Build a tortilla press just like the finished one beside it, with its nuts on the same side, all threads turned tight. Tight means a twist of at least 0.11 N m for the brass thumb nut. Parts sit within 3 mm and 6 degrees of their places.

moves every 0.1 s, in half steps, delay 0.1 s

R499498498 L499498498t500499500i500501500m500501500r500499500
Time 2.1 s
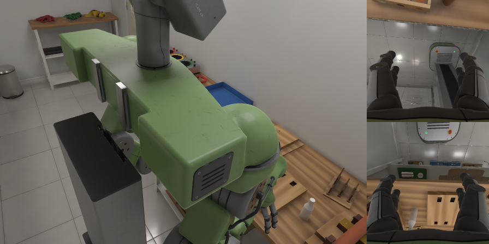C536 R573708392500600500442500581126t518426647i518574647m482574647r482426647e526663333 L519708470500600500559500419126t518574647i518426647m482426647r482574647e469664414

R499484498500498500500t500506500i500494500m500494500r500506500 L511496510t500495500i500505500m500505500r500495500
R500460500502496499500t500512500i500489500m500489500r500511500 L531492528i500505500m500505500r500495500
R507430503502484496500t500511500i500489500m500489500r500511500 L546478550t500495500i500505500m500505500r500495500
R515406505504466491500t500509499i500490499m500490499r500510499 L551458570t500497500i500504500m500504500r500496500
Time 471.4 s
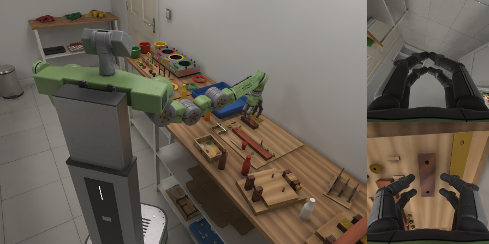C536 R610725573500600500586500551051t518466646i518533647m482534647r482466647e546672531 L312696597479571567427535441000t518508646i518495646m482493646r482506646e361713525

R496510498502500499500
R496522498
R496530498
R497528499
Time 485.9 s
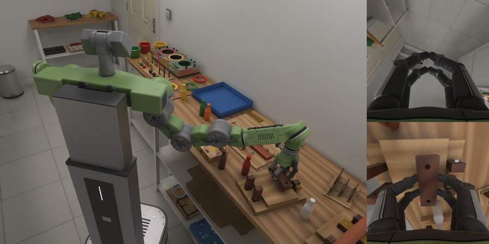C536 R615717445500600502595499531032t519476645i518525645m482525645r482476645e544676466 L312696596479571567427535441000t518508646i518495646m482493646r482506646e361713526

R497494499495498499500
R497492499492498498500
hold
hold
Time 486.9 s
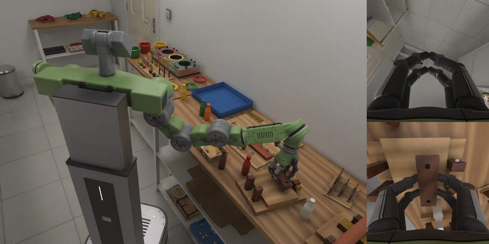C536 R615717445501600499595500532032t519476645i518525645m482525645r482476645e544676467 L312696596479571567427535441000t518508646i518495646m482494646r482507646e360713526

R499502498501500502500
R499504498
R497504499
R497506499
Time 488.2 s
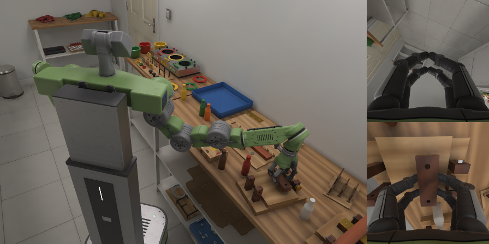C536 R615722445500600500595500531032t519476645i518525645m482524645r482476645e544679467 L312696596479571567427535441000t518508646i518495646m482494646r482507646e361713526

R497520499
R497518499
hold
R498504501
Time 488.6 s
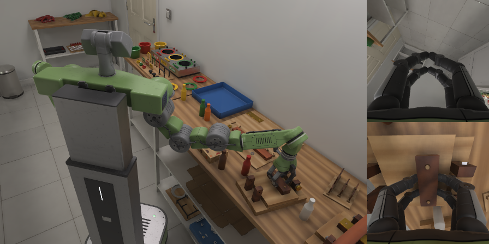C536 R615724445501600500595499532032t519476645i518525645m482524645r482476645e543682467 L311696596479571567427535441000t518508646i518495646m482494646r482507646e361713526

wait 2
Rt500523491i500464483m500464483r500534485
Rt500501500i500499500m500499500r500501500
Rt500499500i500501500m500501500r500499500
Rt500499500i500501500m500501500
Rt500499500i500501500m500501500r500499500 Lm500504498
Rt500499500 Lr500496498
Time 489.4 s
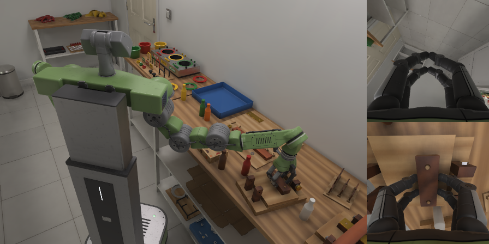C536 R615725445501600500595500532038t519474645i518527646m482527646r482473645e543682467 L311696596479571567427535441000t518508646i518495646m482494646r482507646e361713526

hold
hold
R498478501 Lr500496499
R500458507500498500500
R502452543502484496500
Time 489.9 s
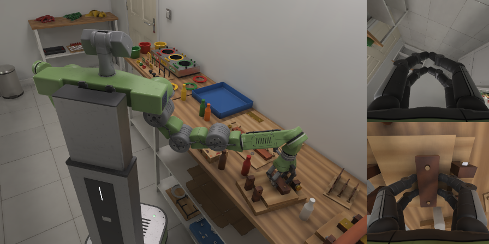C536 R615722445501600500595500532039t519473645i518528646m482528646r482473646e544679467 L312696596479571567427535441000t518508646i518495646m482494646r482507646e361713526

R504462584505470492500i500501500m500501500r500499500
R505476614504460488500t500499500i500502500m500502500r500498500
R508484626504456488500t500498501i500502501m500502501r500498501
R510490629506454487500m500502501r500498501
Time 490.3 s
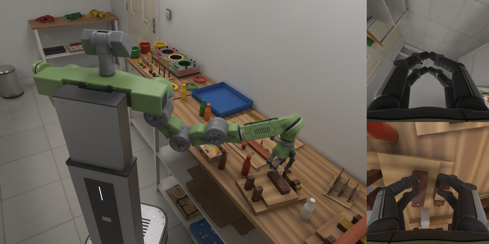C536 R616716464507600503585493553041t519472645i518529646m482529646r482472646e541679477 L311696596479571567427535441000t518508646i518495646m482494646r482506646e361713526

R510494629505454485500t500498501 Lm500503499r500497498
R508498630502454485500
R508496630502456485500
R507498629501456483500
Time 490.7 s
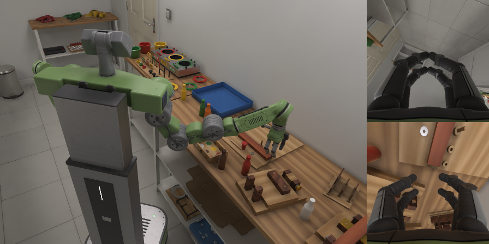C536 R619715493515598509561484578044t519470646i518530647m482530647r482470647e539684488 L312696596479571567427535441000t518508646i518495646m482493646r482507645e361713526

R507502629501454483500
R509502628499454482500
R510504629498456480500
R510506629498458480500
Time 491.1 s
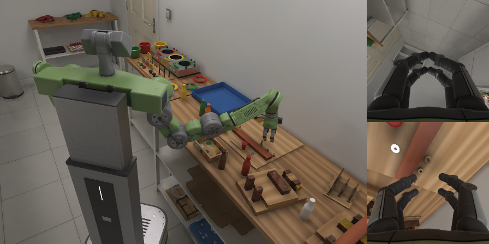C536 R621715521524596514529479593044t519470646i518530647m482530647r482470647e539689500 L312696597479571567427535441000t518508646i518495646m482493646r482507645e361713526

R507506629497456479500
R508508626497456479500
R509508628496458477500
R509512628493460476500
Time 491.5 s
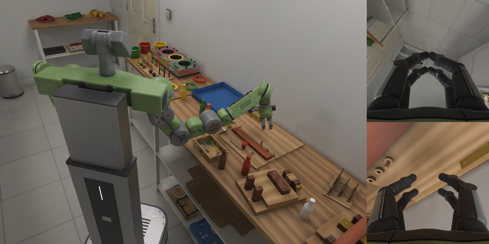C536 R624717549532593520495480598044t519470646i518530647m482530647r482470647e539693513 L312696597479571567427535441000t518508646i518495646m482493646r482507645e361713526

R509514628493460476500
R508518626493460476500
R507522621492460475500 Lr500496499
R507526610491466477500
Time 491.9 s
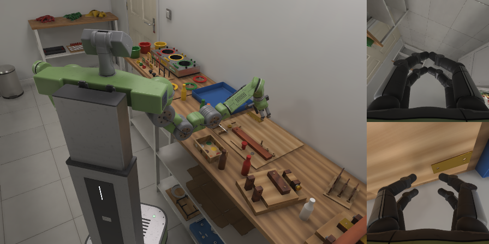C536 R626721577540588526463490593044t519470646i518530647m482530647r482470647e539693525 L312696597479571567427535441000t518508646i518495646m482493646r482507645e361713526

R507530589493472481500
R504530558496482486500
R501528530499490491500 Lm500504498
R501514509
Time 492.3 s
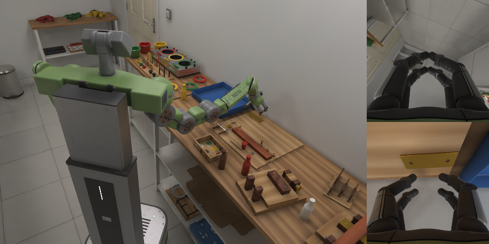C536 R627727595545585529447500584044t519470646i518530647m482530647r482470647e538692532 L312696597479571567427535441000t518508646i518495646m482493646r482506646e361713526

R500504500
R501498497500500500500
hold
hold
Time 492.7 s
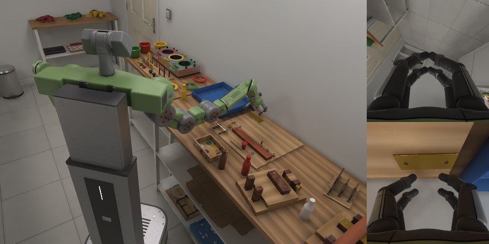C536 R628729595546584529446500584044t519470646i518530647m482530647r482470647e539692532 L311696596479571567427535441000t518508646i518495646m482493646r482506646e361713526

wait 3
R498496497
hold
R498498497
hold
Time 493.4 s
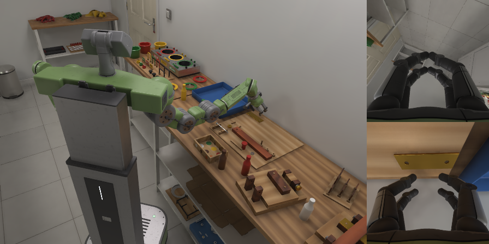C536 R628729595546584529446500584044t519470646i518530647m482530647r482470647e538692532 L312696597479571567427535441000t518508646i518495646m482493646r482506646e361713526

Lm500503499
R500500500e500490500
R510506506502500499500 Lr500497499
R520514509502500496500
R518522508502500496500
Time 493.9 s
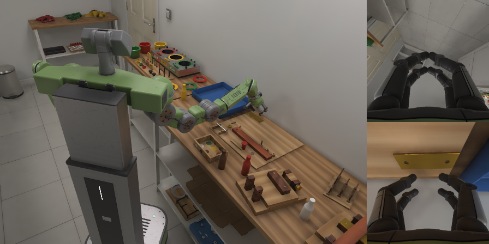C536 R630731596546583530446500584044t519470646i518530647m482530647r482470647e540690532 L311696596479571567427535441000t518508646i518495646m482493646r482506646e361713525

R512522504502500496500 Lr500497498
R503516501
R493512497500500500500
R485506490498500504500i500501500 Lr500497499
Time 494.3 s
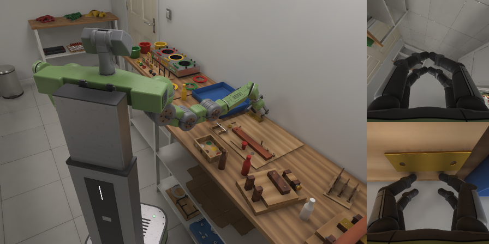C536 R632734597547582531446500584044t519470646i518530647m482530647r482470647e540691532 L312696597479571567427535441000t518508646i518495646m482493646r482506645e361713525

R476506484493500509500
R472506480491500512500
R470506481491500512500
R470506481491500512500t500499500
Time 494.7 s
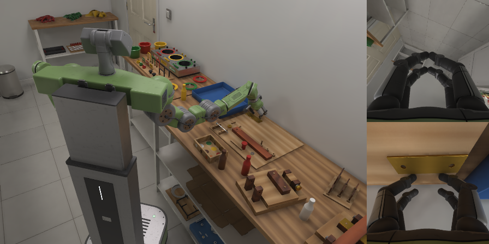C536 R627734594542586527446500584044t519470646i518530646m482530647r482470647e539691532 L311696597479571567427535441000t518508646i518495646m482493646r482507646e361713525

R470506481491500512500i500502500
R472506480491500512500
R472506480492500514500i500502501 Lr500496499
R472506480492500514500 Lm500504499
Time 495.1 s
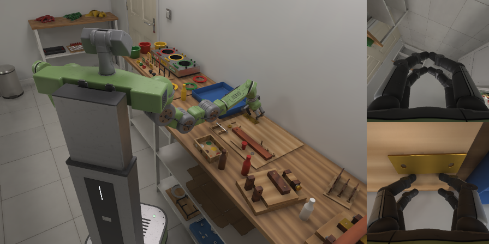C536 R621735591535591523446500584045t518469646i518530646m482530647r482470647e538691531 L311696597479571567427535441000t518508646i518495646m482493646r482507646e361713525

R470506481491500512500 Lm500504498
R470506481491500512500
R472506480491500512500 Lm500504498
R475506482491498512500
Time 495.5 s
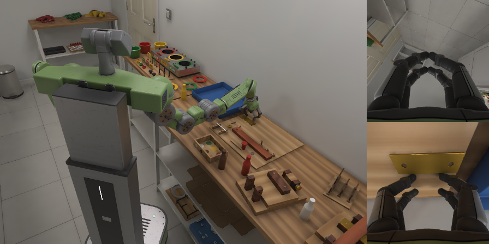C536 R616735587527595518446499584046t518469646i518531647m482530647r482470647e537690531 L311696597479571567427535441000t518508646i518495646m482493646r482506646e361713525

R480502486492498510500 Lt500497499
R490492492494500506500
R499480498496500505500
R503466501498500504500i500499500
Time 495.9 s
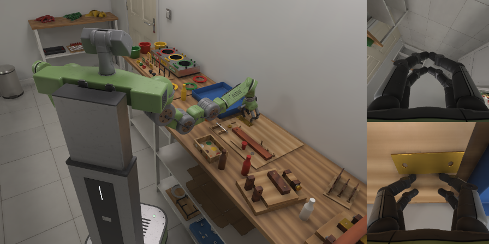C536 R613735585521597514446500584047t518469646i518532647m482530647r482470647e538686531 L312696597479571567427535441000t518508646i518495646m482493646r482506646e361713525

R500462500498500504500
R499474498498500504500
R499488498
hold
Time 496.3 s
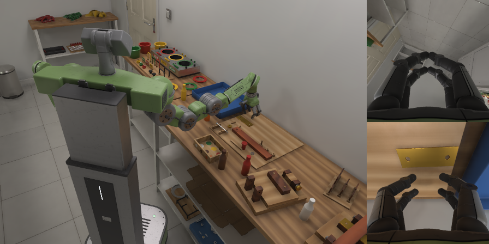C536 R613729585519598512446500584046t519469646i518531647m482530647r482470647e540680533 L311696596479571567427535441000t518508646i518495646m482493646r482506646e361713525

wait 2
Rr500499500 Lr500497498
Rt500494502i500506501m500507501r500493501
Rt500480504i500520503m500521503r500479503 Lt500498499
Rt500469503i500534502m500534502r500466502
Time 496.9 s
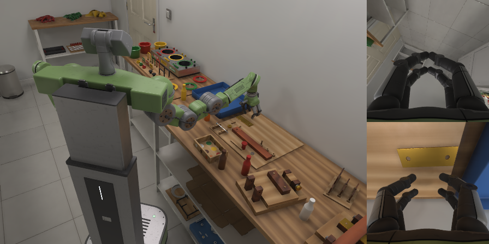C536 R613729585519598512446500584060t519462649i518537649m482537648r482463648e540680533 L312696597479571567427535441000t518508646i518495646m482494646r482507646e361713525

Rt500466498i500536498m500536498r500464498
Rt500476496i500525496
hold
Rt500495499
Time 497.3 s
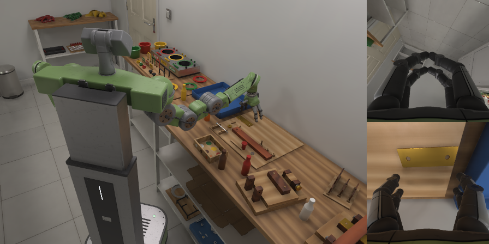C536 R613729585519598512446500584126t519429647i518571647m482571647r482429647e540680533 L312696597479571567427535441000t518508646i518495646m482494646r482507645e361713525

Rm500502500r500498500
hold
R497496499500496500500t500506500i500497500m500497500r500504500
R495492496496480500500t500512500i500491500m500490500r500510500
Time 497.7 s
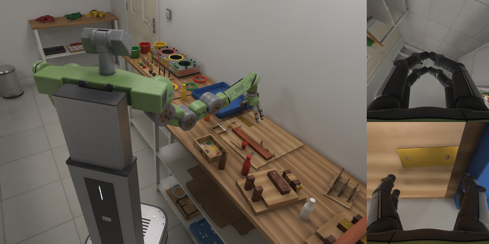C536 R613729585519598512446500584126t519426647i518574646m482574647r482426647e540680533 L312696597479571567427535441000t518508646i518495646m482494646r482507645e361713525

R491490493490462499500t500512500i500488500m500489500r500512500
R488490491488446500500t500509500i500489500m500489500r500511500
R485494490485436502500t500506500i500489500m500489500r500511500
R485496490485432502500t500505500i500489500m500489500r500511500
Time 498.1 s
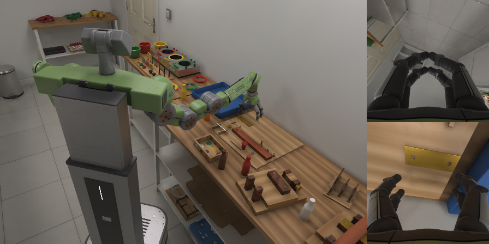C536 R611728584514599510419506558102t519441647i518559647m482559647r482442647e541679533 L312696597479571567427535441000t518508646i518495646m482494646r482507645e361713525

R485500490485432502500t500505500i500489500m500489500r500511500 Lm500503499
R485500490488432503500t500506500i500489500m500489500r500511499
R485502490489432504500t500507500i500488495m500489496r500511495
R485506490489432504500t500508500i500488491m500489492r500512490
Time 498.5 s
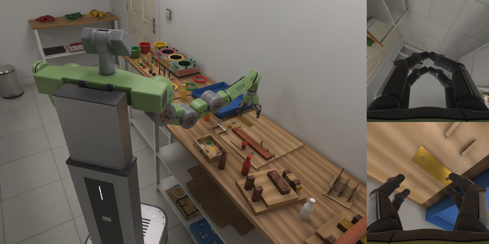C536 R609728582509599506402508516084t519447647i518547647m482547647r482454646e542678533 L312696597479571567427535441000t518508646i518495646m482493646r482507645e361713525

R485506490490432506500t500508499i500488485m500488486r500512485
R485510490492430507500t500508495i500496493m500494491r500504493
R485512490494434506500t500509491i500497493m500497493r500504493
R488516491496448505500t500509489i500498497m500498496
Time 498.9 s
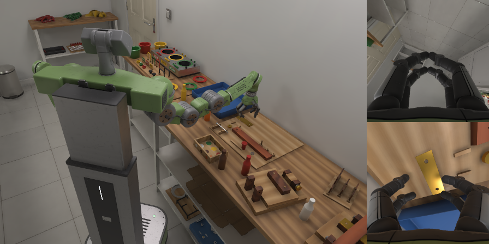C536 R606730580502600502406503465061t518458644i518534634m482534634r482466634e542679534 L312696597479571567427535441000t518508646i518495646m482493646r482507645e361713525

R491516493497464502500t500505493i500498497r500502497
R495510496498482501500t500503495
Rt500503496
Rt500505498i500496499m500496499r500503499
